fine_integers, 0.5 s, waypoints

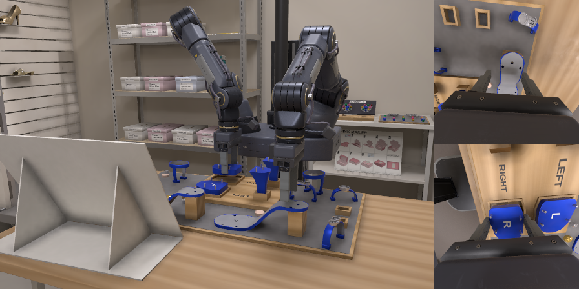R 381 -59 853, 0 0 -100, 100 1 0, 72. L 649 202 888, 0 0 -100, 100 0 0, 67. Base. Camera 1524 409 1199, -89 -40 -22, -40 91 -2
38092,-5910,85252,22115,22302,4,7245,64867,20222,88793,-22197,-22198,-2,6743,0,0,0

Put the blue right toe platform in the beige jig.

38288,-5893,83532,22125,22300,1,7000,64860,20213,88800,-22193,-22194,-1,6743,13,-14,3
